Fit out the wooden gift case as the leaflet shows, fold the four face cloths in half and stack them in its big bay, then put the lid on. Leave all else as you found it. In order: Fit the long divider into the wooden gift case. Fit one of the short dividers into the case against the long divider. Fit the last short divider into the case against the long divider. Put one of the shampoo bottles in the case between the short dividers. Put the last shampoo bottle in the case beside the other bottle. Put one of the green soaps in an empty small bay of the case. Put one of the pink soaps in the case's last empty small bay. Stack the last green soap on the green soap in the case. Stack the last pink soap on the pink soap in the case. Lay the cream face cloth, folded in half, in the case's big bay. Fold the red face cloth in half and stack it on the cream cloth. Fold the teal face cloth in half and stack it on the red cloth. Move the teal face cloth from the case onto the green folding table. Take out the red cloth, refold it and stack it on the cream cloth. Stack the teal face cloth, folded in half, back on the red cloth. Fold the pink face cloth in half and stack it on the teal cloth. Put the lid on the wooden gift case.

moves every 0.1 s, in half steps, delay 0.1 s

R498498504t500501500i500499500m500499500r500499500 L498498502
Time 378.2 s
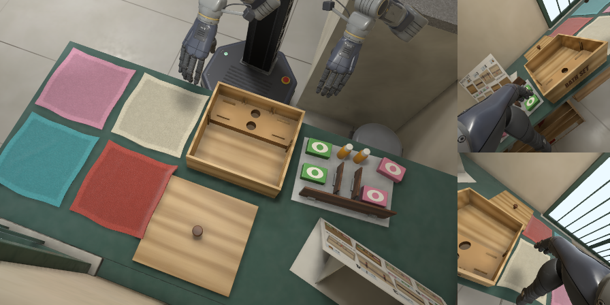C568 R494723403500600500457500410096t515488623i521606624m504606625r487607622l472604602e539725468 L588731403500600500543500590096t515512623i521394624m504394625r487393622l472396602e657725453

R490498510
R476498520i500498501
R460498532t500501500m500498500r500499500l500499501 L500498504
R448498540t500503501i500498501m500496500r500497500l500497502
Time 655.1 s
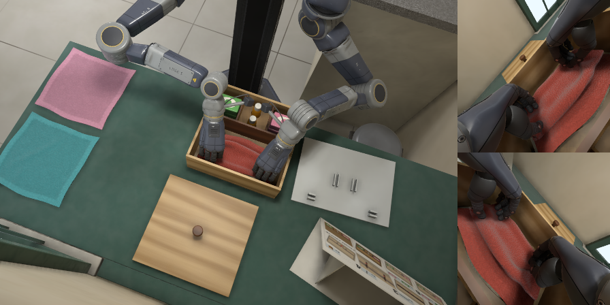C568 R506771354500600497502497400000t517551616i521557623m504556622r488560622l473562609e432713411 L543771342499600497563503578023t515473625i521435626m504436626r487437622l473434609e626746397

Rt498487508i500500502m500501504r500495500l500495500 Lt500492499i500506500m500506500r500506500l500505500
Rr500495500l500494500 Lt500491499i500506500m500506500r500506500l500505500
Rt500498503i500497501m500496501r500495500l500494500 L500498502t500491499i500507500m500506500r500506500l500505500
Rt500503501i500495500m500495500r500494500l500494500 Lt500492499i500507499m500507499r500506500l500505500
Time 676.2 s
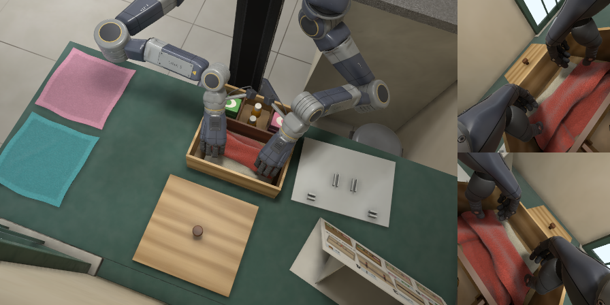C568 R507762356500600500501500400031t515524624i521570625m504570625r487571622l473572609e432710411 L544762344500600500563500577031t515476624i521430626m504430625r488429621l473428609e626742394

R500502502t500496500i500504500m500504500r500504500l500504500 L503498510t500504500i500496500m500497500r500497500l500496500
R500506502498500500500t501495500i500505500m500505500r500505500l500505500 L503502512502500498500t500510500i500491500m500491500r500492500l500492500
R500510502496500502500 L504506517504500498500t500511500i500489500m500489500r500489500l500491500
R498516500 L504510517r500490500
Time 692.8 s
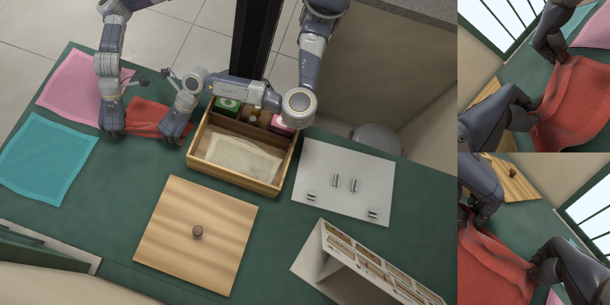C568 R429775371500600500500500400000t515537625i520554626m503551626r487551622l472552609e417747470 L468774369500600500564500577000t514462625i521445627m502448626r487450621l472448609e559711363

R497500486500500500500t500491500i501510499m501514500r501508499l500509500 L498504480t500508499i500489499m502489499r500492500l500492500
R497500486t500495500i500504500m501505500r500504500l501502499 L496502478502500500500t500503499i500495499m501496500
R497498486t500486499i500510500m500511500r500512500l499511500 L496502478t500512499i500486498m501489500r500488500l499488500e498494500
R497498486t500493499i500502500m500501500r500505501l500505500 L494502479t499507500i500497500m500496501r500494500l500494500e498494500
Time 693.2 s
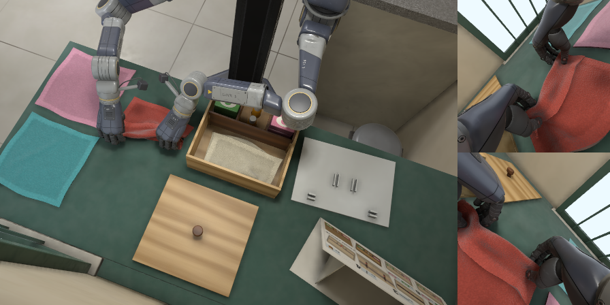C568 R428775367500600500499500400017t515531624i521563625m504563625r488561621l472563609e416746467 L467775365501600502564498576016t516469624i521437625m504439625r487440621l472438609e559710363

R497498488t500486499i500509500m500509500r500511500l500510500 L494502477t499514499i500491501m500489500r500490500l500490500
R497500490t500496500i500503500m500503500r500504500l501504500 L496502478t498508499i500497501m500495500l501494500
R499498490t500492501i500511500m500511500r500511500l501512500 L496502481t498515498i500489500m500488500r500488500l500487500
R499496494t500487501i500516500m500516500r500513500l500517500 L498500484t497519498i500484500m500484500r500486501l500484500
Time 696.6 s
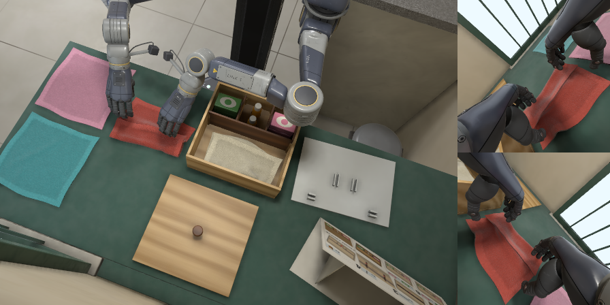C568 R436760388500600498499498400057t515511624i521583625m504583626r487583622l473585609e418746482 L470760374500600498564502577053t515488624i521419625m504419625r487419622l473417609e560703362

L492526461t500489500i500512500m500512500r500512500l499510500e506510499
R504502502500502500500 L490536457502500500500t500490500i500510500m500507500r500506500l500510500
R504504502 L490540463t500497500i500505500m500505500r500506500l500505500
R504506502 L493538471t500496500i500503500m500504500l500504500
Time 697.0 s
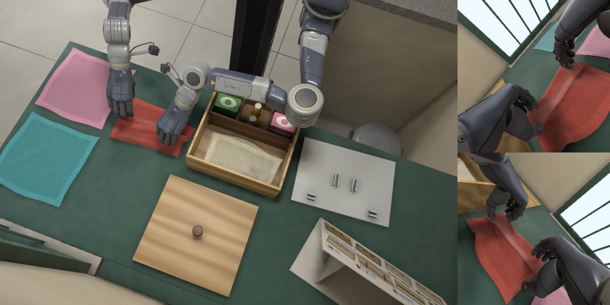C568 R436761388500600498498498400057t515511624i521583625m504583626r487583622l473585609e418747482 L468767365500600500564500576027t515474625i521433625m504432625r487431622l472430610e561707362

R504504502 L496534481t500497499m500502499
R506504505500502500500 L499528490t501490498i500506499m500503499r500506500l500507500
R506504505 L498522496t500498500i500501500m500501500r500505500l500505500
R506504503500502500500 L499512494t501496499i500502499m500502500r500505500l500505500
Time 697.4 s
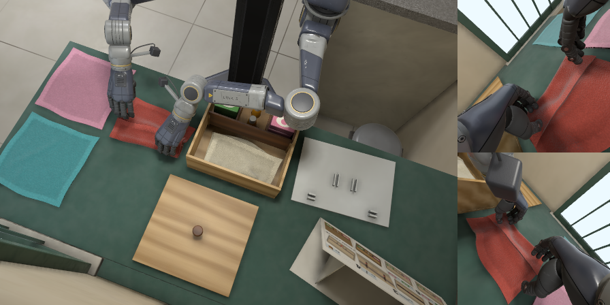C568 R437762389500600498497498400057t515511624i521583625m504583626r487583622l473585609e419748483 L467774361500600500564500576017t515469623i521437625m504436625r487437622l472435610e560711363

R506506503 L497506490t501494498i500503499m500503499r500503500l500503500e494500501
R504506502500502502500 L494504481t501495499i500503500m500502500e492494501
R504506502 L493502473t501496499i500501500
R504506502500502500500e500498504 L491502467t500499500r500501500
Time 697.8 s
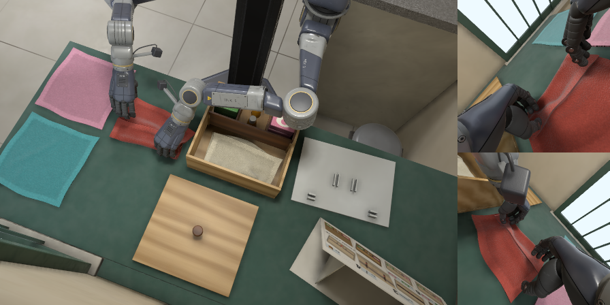C568 R437764389499600498496498400057t515511624i521583625m504583626r487583622l473585609e420749483 L465775359500600500565500576013t515468623i521440624m504439624r487441622l472439610e559710363

R504506502 L491504467i500499500r500502500l500501500
R504506502500502500500 L493502471t499500501i500499501r500501500
R506506503500502500500 L494498477t500501501
R506506505500502500500 L497492486
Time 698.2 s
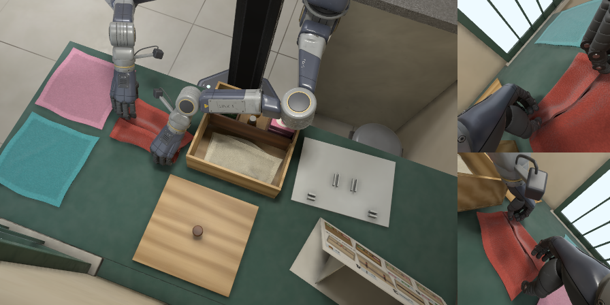C568 R438765390500600498495498400057t515511624i521583625m504583626r487583622l473585609e421749484 L463775352500600500564500576014t515468624i521439625m504439625r487442622l472440610e558711363

R506506505500502500500 L499486494r500501500l500501500
R506506505500502500500 L502474502t500501500i500499500m500499500r500498500l500499500
R506506503500502500500 L505464509t500503500i500497500m500497500r500494500l500494500
R506504503500502500500 L512460519t499512500i500487500m500487500r500485500l498484500
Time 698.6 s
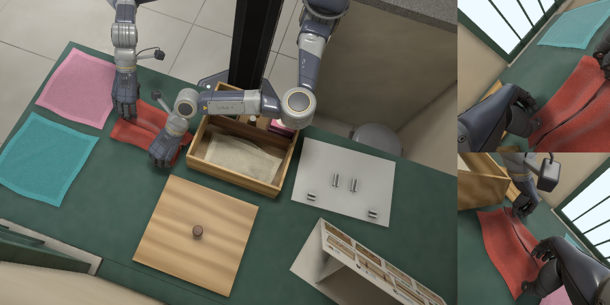C568 R438767390500600498493498400057t515511624i521583625m504583626r487583622l473585609e422751485 L463772351500600500564500577016t515469624i521438625m504438625r487442622l473440610e559709363

R506504505500502502500 L519464530t500504500i500496500m500496500r500492500l500493500e513478495
R506506505500502502500 L526472541t500510500i500490500m500491500r500490500l501490500e515476495
R504506502500502500500 L529482549t500503500i500498500m500498500r500496500l501496499
R504504502500502500500 L531492553498500500500t500511500i500489500m500489500r500489500l500489499
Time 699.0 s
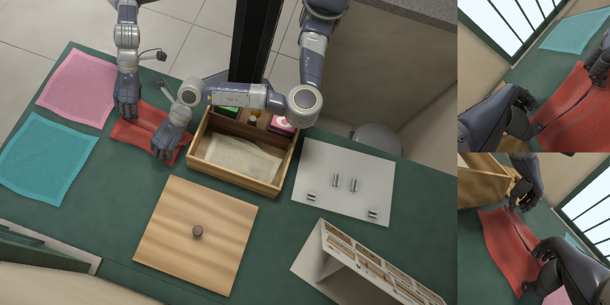C568 R439769391499600498492498400057t515511624i521583625m504583626r487583622l473585609e423752486 L467765358500600500564501576034t515478624i521428625m504429625r487429622l473427610e562704362

R504504502500502500500 L531504553498502500500t500511500i500489500m500489500r500488500l500488500
R504504502 L528514545498512500500e520504496
R504504502500502500500i500501500r500501500l500501500 L522518536500520500500e522504496
R504504502 L518520526500516500500i500499500
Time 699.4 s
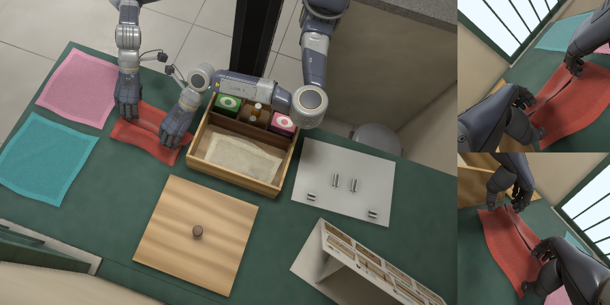C568 R439770391499600498490498400057t515511624i521583625m504583626r487583622l473585609e424752486 L472766368499600498569502573057t515489624i521417626m504417625r487417622l473414610e566705361

R504502502 L510520517
R504502502 L505516509
L503512506
hold
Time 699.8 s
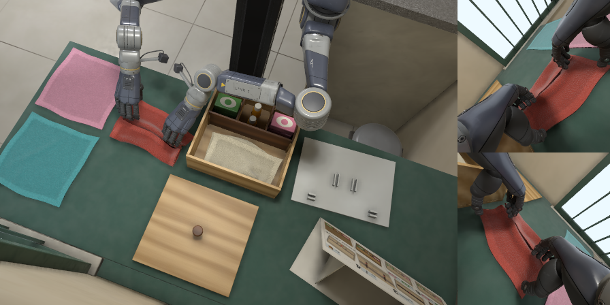C568 R440771391499600498490498401058t515511624i521583625m504583626r487584622l473586609e425753487 L474770371499600498572502569058t515490624i521417626m504417625r487416622l473414610e566707361

hold
hold
R502502500500506500500 L500502498500504500500t500496500i500501500r500504500l500504500
R502506498500510500500 L498504496500508500500t501487499i500506500m500503500r500505500l500506500
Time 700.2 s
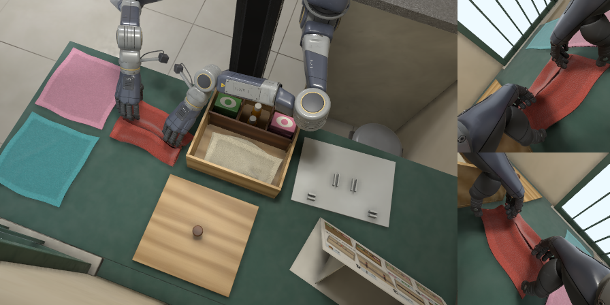C568 R440771391499600498488498401058t515511624i521583625m504583626r487584622l473586609e425753486 L474771371499600498573502568058t515489624i521417626m504417625r487417622l473415610e567708361

R502510498500510500500 L501510494500508502500t500495500i500505500m500505500l500503499
R502512498500508502500 L501512494500508502500l500502499
R502512500500506502500 L500512496t500492499i500505499m500503500r500505500l500504500
R502510500 L500510500t500502500i500501500r500501500l499500500
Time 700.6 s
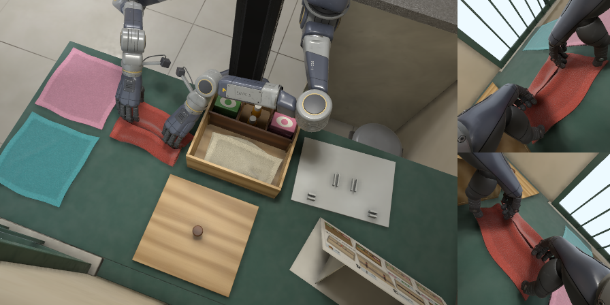C568 R440774391499600498482498402058t515511624i521583625m504583626r487584622l473586609e427755486 L473773370498600498577502564045t515482624i521423625m504421625r487422622l473420609e568709361

R500506502 L502506502i500499500r500499500
L502502502l500498500
hold
hold
R502500500 L502500502
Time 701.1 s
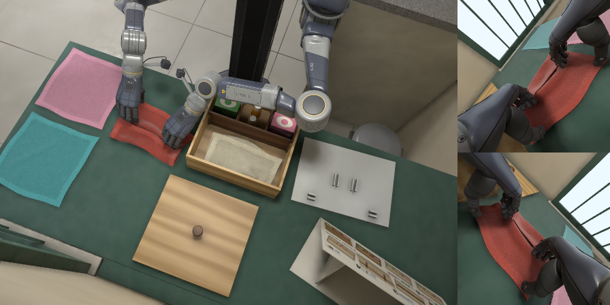C568 R440774391499600498482498402058t515511624i521583625m504583626r487584622l473586609e427756487 L473774370499600498577502564048t515485624i521422625m504422625r487421622l473419609e568710361

R502506500 L502506502
R502510500 L502512502
R502510502 L502510500
R502508502
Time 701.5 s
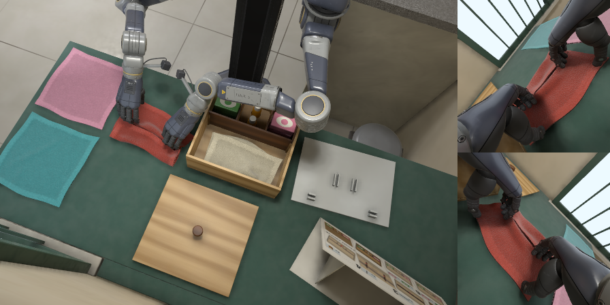C568 R440776391499600498482498402058t515511624i521584625m504583626r487584622l473586609e428756487 L473776370498600498577503564048t515485624i521422625m504422625r487421622l473419609e568711361

Rt500499500
R502504500 L502506502r501500500
hold
Lm500499501
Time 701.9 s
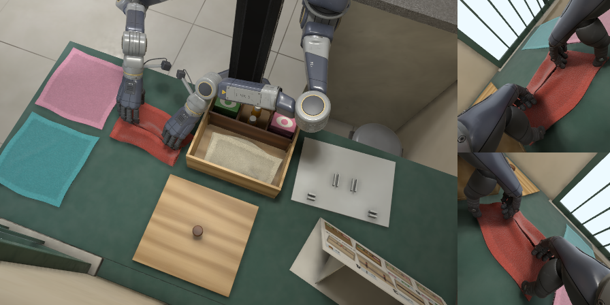C568 R440776391499600498482498402058t515511624i521584625m504584626r487584622l473586609e428756487 L473776370498600497577503564048t515485624i521422625m504422625r488421622l473419609e568711361

L502506502
Rt500504500i500496500m500495500r500496500l500497500 Lt500496500i500504500m500503500r500504500l500504500
Rt500505500i500495500r500495500l500496500 Lt500495500i500505500m500505500r500505500l500505500
Ri500495500m500495500r500495500 Lr500505500l500505500
Ri500495500m500495500r500495500l500497500 Lt500496500i500505500m500505500r500505500l500505500
Ri500495500m500494500r500495500l500496500 L504506502t500496500i500505500m500505500r500505500l500505500
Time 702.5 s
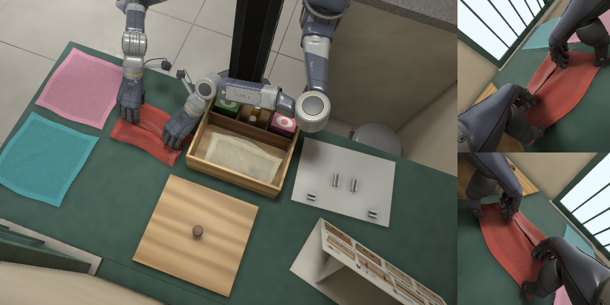C568 R440776391499600498482498402054t515511624i521580625m504580626r487579622l473582610e428756487 L473776370498600497577503564041t515482624i521426625m504426625r488425622l473424609e568711361

Ri500495500r500495500 Li500505500m500505500r500505500l500505500
Rt501500500i500495500m500494500r500495500l500497500 Lt500496500i500505500m500504500r500505500l500505500
Ri500495500m500494500r500495500l500497500 L502506500t500495500i500505500m500504500r500505500l500505500
Ri500495500m500494500r500495500l500497500 Li500505500m500504500r500505500l500505500
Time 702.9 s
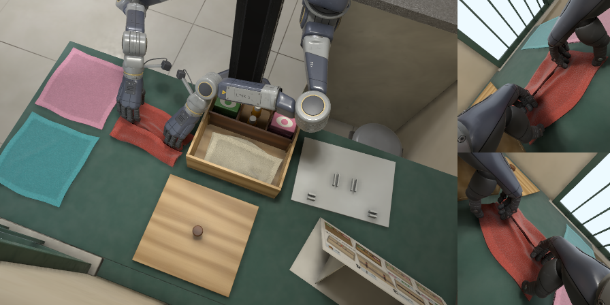C568 R440776391499600498482498402049t514511624i521575625m504575626r487573622l473578610e428756487 L473776370498600498577503564034t515480624i521432625m504432625r488431622l473431609e568711361

Ri500495500m500494499r500495500l500497500 L502506500t500494500i500506500m500504500r500505500l500505500
Ri500494500m500494499r500495500l500496500 Lt500493500i500506500m500504500r500505500l500505500
Ri500494500m500494500r500494500 Lt500498500i500506500m500504500r500505500l500505500
Ri500494500m500495500r500495500l500496500 Li500507499m500504500r500505500l500505500
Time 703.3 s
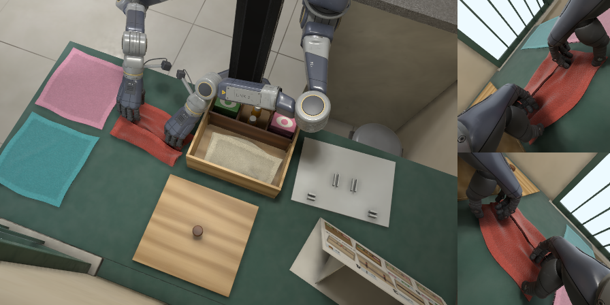C568 R440776391499600498482498402043t515511624i521569626m504569625r487567622l473574610e428756487 L473776370498600498577502564027t514479625i521437626m504436625r488437622l473437609e568711361

Ri500493500m500495500r500494500l500496500 L502504498i500507499m500505500r500505500l499505500
Ri500493499m500494499r500494500l500495500 Li500507499m500505500r500505500l499505500
Ri500492499m500494500r500494500l500495500 Li500505500m500505500r500505500l500505500
Ri500492499m500495500r500494500l500495500 Li500505500m500505500r500505500l500505500
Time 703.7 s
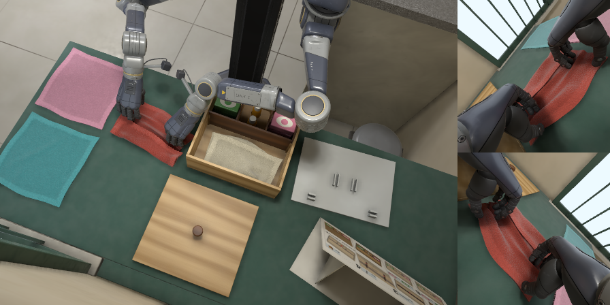C568 R440776390499600498482498402038t515510624i521564626m504563625r487559622l472569610e428757487 L473776370499600498577502564022t515480625i521444625m504442625r488443622l472443609e568711361

Rm500495500r500494500l500494500 Li500505500m500505500r500505500l500505500
Ri500494500m500494500r500494500l500494500 Li500506499m500505500r500506500l500505500
Ri500493500m500494500r500494500l500494500 L502506500i500506499m500505500r500506500l500504500
Ri500493499m500494499r500494500l500494500 Lm500505500
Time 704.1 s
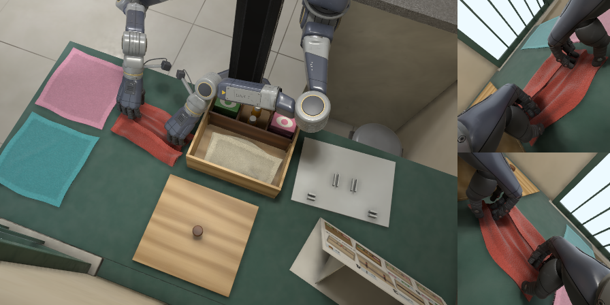C568 R440776390499600498482498402033t515511624i521559626m504558626r487552622l472561610e428756487 L473776370498600498577502564017t515480625i522450625m504447626r488450622l472449609e568711361

Rt500501500i500491498m500494499l500494500 Lm500506499
Ri500491498m500494499l500494500 L504504500t501485498i499503499m500502499
Rm500495500l500494500 Lt503470492i498510495m500506496
Ri499494498m500495500l501494499 Lt505458485i497517492m501509495
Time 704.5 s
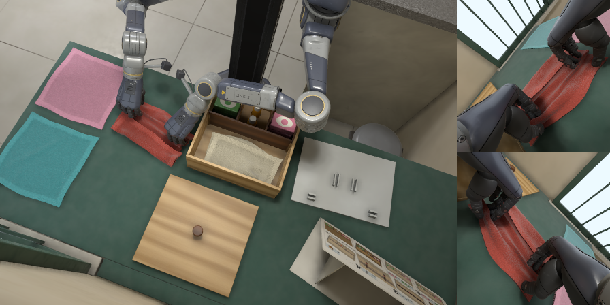C568 R440776390499600498482498402026t515511624i522552626m504551625r487547622l472554610e428757487 L473776370498600498577502564008t514475624i521453624m504451625r488453622l472451609e568711361

Rt501510500i499497499m499500500 Lt505462483i498519490m501510495
Rt502525497i498491497m500497498 L502504500
Rt503539491i498484493m501493496l500499500 L502506500t504463483m499511495
Rt504544485i497478489m501489495
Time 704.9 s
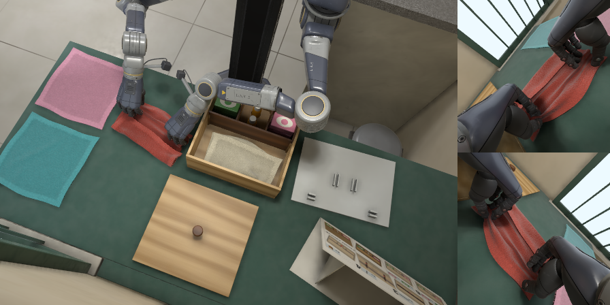C568 R440776391499600498482498402010t515523624i520548625m504548624r487547622l473549609e428757487 L473776370498600498577503564001t516469624i521454624m508452625r488453622l472451609e568712361

Rt503534486m501489495 L502508500t504463483
Rt503535485 Lt504462482
hold
R500504502t503535485
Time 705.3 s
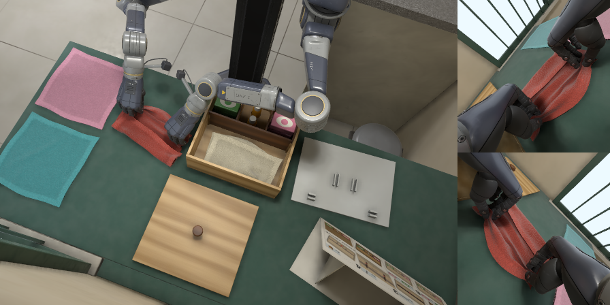C568 R440776391499600498482498402002t516529623i521546624m504546624r487547622l472549609e429757487 L473776370498600498577503564000t516468624i521453625m503455624r488453622l472451609e568712361

Rt503536485
R500504500
hold
hold
L502508498
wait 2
R500492500 L502496500
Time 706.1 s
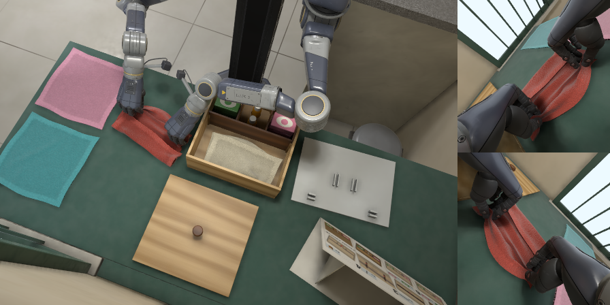C568 R440776391499600498482498402002t516530623i521546624m503547625r487547622l472549609e428757487 L473777370498600498577503564000t516468624i521453625m503455624r488453622l472451609e568712361

R500478498 L500482500
R498466498500498500500t503535484 L498468500
R498456500 L498456502500500500500
R496450500 L498448502500500498500e492468499
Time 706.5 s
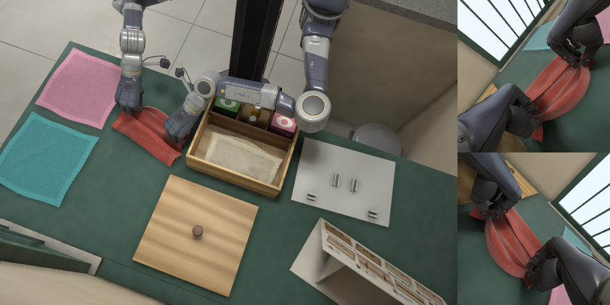C568 R439770390499600499483498402002t516530623i521547625m503547625r487547622l472549609e425754484 L472771370499600498576502564000t516467624i521452625m503455624r488453622l472451609e568709361

R494446497500500498500 L498444502e492462499
R494440495502498498500 L496440498502498498500
R496436496 L498436498
R498432496500498500500 L500432500500498500500
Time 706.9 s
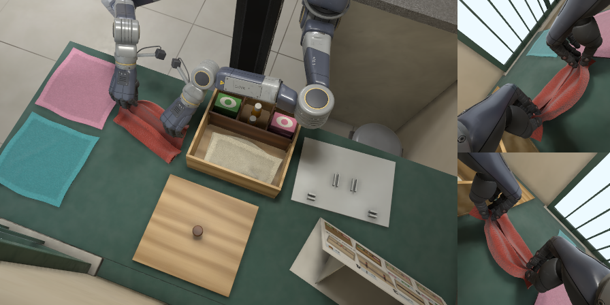C568 R438757389500600500484500401002t516530623i521547625m503547625r487547622l472549609e417746478 L471758370500600499576500565000t516467624i521452625m503455624r488453622l472451609e567701361

R498430496498496500500e467454471 L502430502e498460500
R500428496e467448471 L502430502498498500500e498458504
R502428498498496502500e471448471 L504428502498496500500e500462504
R504428498498496502500 L506428503498494502500e502464504
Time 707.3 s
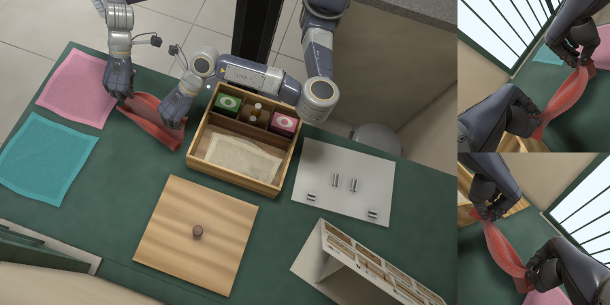C568 R437742388499600498486498401002t516530623i521547625m503547625r487547622l472549609e411736471 L471742370500600498575501567000t516467624i521452625m503455624r488453622l472451609e566693362

R504430496498496502500 L508428503498494502500e501462506
R504430496496496502500 L510430503496496502500
R506428499496494502500 L510430503496496502500
R506428499496494502500 L510428505496496502500
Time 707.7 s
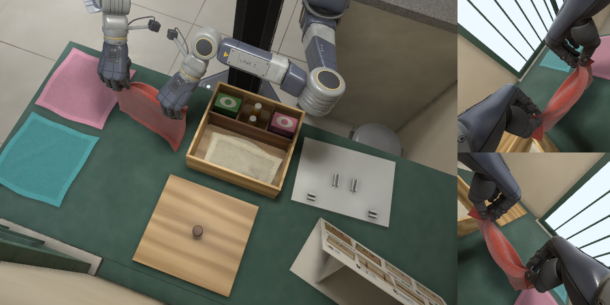C568 R438726387498600495490495401002t517530623i521547625m503547625r487547622l472549609e406725465 L473727370498600496572504569000t516467624i521452625m503455624r488453622l472451609e567685363

R506428499496496502500 L508428505496496502500e499464510
R506428499496496502500 L508428505498496502500e497468510
R508430497498494502500e489434491 L510430503498494502500e491488505
R513436495498496502500e490426501 L516436502496494502500e494492503
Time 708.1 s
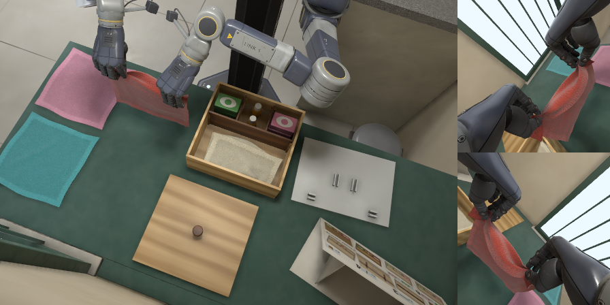C568 R439711386497600493494493400002t517531623i521547625m503547625r487547622l472549609e404713461 L474712371497600493569507572000t516467624i521452625m503455624r488453622l472451609e566679365

R517442494496496502500e497438492 L520442500
R527452491 L529452495498498500500e512494501
R535462487498496500500 L537462490498496500500e515510495
R544472482 L548472485498496500500e527512493
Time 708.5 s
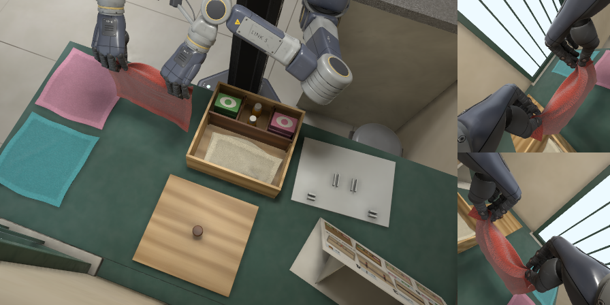C568 R444701384497600491496491401002t517531623i522547625m503547625r487547622l472549609e404702457 L479701369497600491567509573000t515467624i521452625m503455624r488453622l472451609e568678365

R552480479498498502500 L554480483e543508492
R560490478 L562490480500498500500i497521489e555508493
R566494478500498500500 L566496478500498500500e561514494
R569498477 L569498477500498500500i497521489e563518496
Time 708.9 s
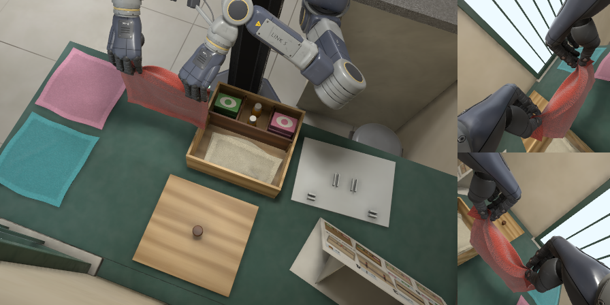C568 R456698379496599490498490401002t517531623i522547625m503547625r487547622l472549609e407694448 L492698365496599490566510574000t516467624i522452625m503455624r488453622l472451609e579680364

R569498475500498500500 L569500477t504463482e564518500
R567498475e528484437 L569500477500498500500e570512507
R567498475 L569500477e569510511
R567500475498498500500 L567498476e565514513
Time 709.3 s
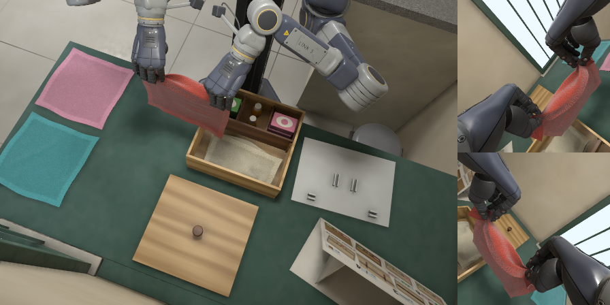C568 R470698373496600491499491400002t517531623i522547625m503547625r487547622l472549609e413689435 L507698359496599490565510575000t516467624i522452625m503455624r488453622l472451609e594683365

R567498477 L567498477500498500500
R567498476 L566500478
R567500476500498500500 L566500478
R565500476 L564498478500498498500
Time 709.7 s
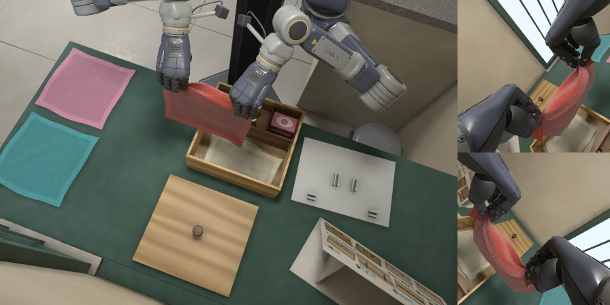C568 R485698367496599490500490400001t517531623i522547625m503547625r487547622l472549609e421684424 L521698354496599490565510576000t516467624i522452625m503455624r488453622l472451609e607689368

R560500478 L562500478
R556502481500498500500e540484466 L556504481e544522520
R552508483e535488471 L552508485502498498500e540522520
R543514488502498498500e529496475 L545514490504498498500e532524517
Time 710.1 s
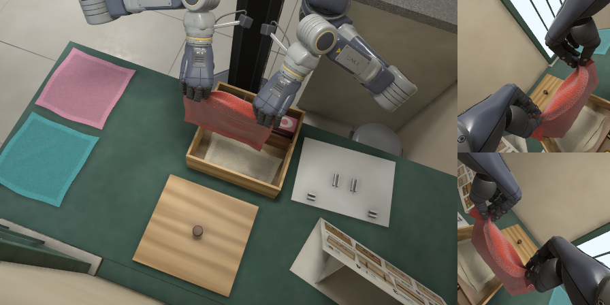C568 R497699362496600491501491400001t517531623i522547625m503547625r487547622l472549609e430681416 L534699349497600491564509577000t516467624i522452625m503455624r488453622l472451609e617694372

R535520491502500496500 L537520492504500498500
R529526495504500496500 L529524495504500498500
R524528496504500498500 L524528498504500496500
R518528500504498498500 L518530500506500497500
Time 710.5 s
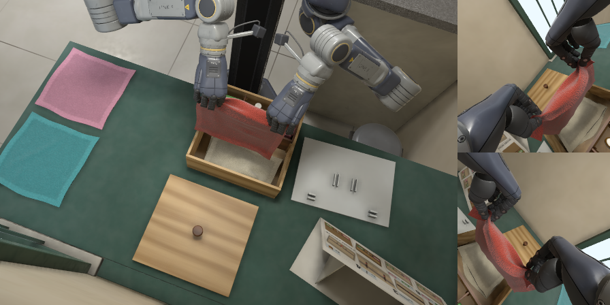C568 R504704360498600494501494400001t517531623i522547625m503547625r487547622l472549609e434682412 L541705347498600494563506577000t516467624i522452625m503455624r488453622l472451609e622700375

R514530503504500498500 L514530501
R512530505504500496500 L512528503504498498500
R508528505506500497500 L510526505506500497500
R506524505e500502500 L505524507
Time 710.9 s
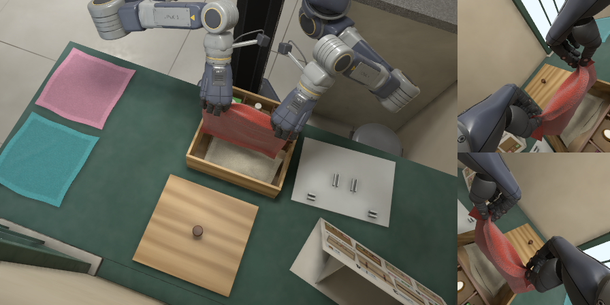C568 R507711361500600498501498400002t517531623i522547625m503547625r487547622l472549609e435686410 L544711348500600498563501577000t516467624i522452625m503455624r488453622l472451609e624705377

R504520504504500498500e498494504 L504520504504500498500
R502510504e498494504 L502510504
hold
hold
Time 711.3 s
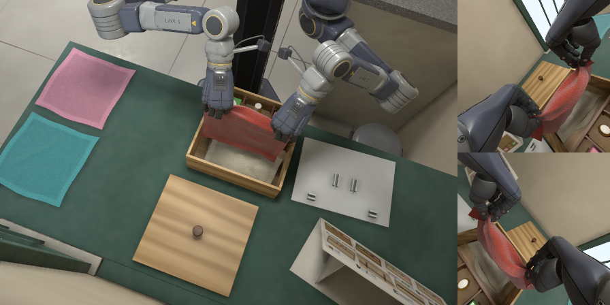C568 R508714361501600500501500400002t517530623i521547625m503547625r487547622l472549609e435685410 L545714348500600500563500577000t516467624i522452625m503455624r488453622l472451609e625707377

hold
hold
hold
R496500504 L496498504
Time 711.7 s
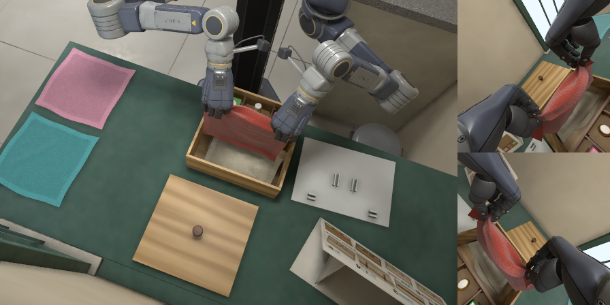C568 R508714361501600500501500400002t517530623i521547625m503547625r487547622l472549609e435685411 L545714348500600500563500577000t516467624i522452625m503455624r488453622l472451609e625707377

hold
hold
hold
hold
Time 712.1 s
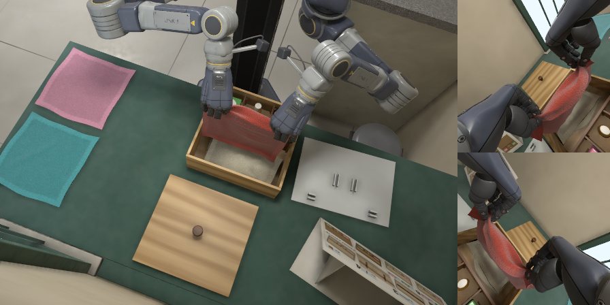C568 R508714361501600500501500400002t517530623i521547625m503547625r487547622l472549609e435685411 L544714348500600500563500577000t516467624i522452625m503455624r488453622l472451609e625707377

hold
hold
hold
hold
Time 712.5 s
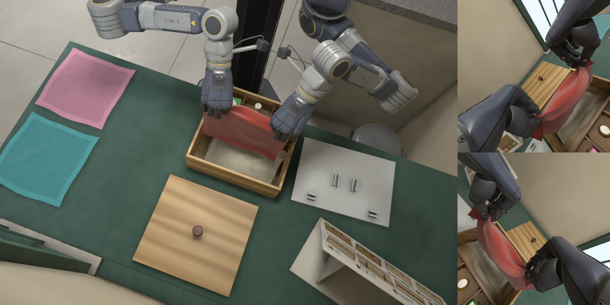C568 R508714361501600500501500400002t517530623i521547625m503547625r487547622l472549609e435685411 L544714348500600500563500577000t516467624i522452625m503455624r488453622l472451609e625707377

hold
hold
hold
hold
hold
